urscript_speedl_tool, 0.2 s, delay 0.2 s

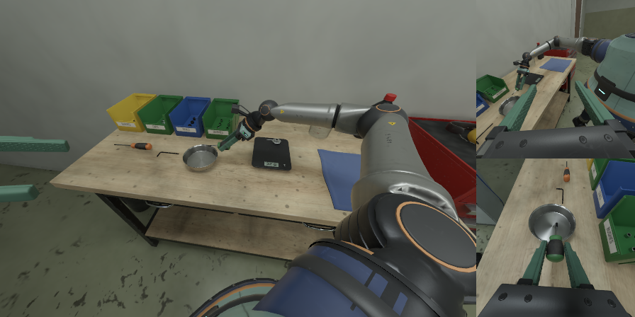R -59 405 508, -70 71 10, 15 1 99, 35. L -264 153 148, 91 28 31, 32 0 -95, 80. Camera 504, 0 69 73, 100 0 0

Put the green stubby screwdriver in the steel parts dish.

speedl(in_tool([0.064, -0.042, 0.098, 0.00, 0.00, 0.00]), a=5) # right
rq_move(255) # right
speedl(in_tool([0.000, 0.000, 0.000, 0.00, 0.00, 0.00]), a=5) # left
rq_move(0) # left
